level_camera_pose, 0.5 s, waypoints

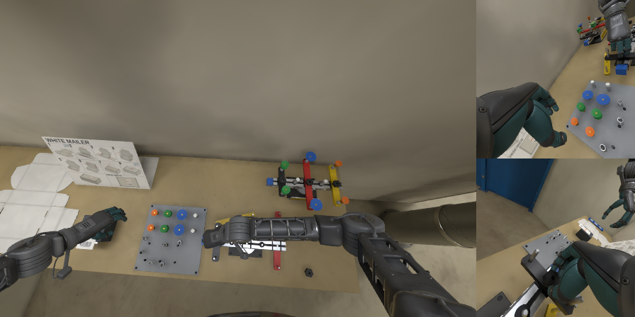R -93 813 -22, 0 100 1, -97 0 -23, 23, tips 13 27 124, 24 67 125, 5 62 123, -10 42 57. L -454 698 30, -1 100 1, -56 0 -83, 45, tips 15 -17 124, 21 -77 126, 4 -77 125, -12 -77 122. Base. Camera 1796, 0 92 40, 100 0 0
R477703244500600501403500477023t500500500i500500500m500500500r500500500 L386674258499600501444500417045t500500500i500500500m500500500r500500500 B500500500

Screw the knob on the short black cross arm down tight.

R477703244500600501428499570007t508539483i497479492m501488494 L386674257499600501444500417045
